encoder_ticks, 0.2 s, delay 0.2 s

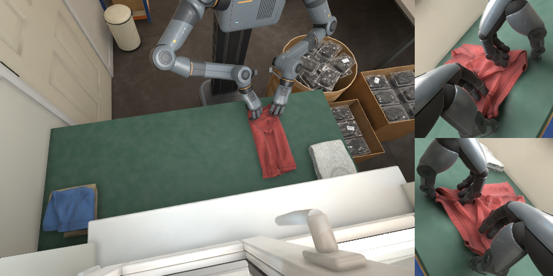R joints 48 57 -93 127 3 -60 87, 431 -42 18, 5 1 -100, 92 38 5, 43, tips 17 17 124, 26 76 125, 6 77 125, -15 77 121. L joints 7 45 -52 127 6 -60 41, 435 71 18, 6 -3 -100, -88 47 -6, 44, tips 16 -17 123, 26 -77 124, 6 -77 124, -15 -77 121. Torso joints 644. Base. Camera 901 -396 974, -36 9 -93, 22 97 1
2600,2699,985,3494,2084,1368,3036,43,17,17,124,26,76,125,6,77,125,-15,77,121,2123,2559,1458,3497,2115,1367,2516,44,16,-17,123,26,-77,124,6,-77,124,-15,-77,121,644,0,0,2048

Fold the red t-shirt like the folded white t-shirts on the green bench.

2597,2699,984,3490,2083,1371,3036,45,17,16,124,26,78,125,6,77,125,-15,77,121,2120,2558,1457,3491,2113,1372,2516,45,18,-16,124,26,-77,125,6,-77,125,-15,-77,121,643,0,0,2048
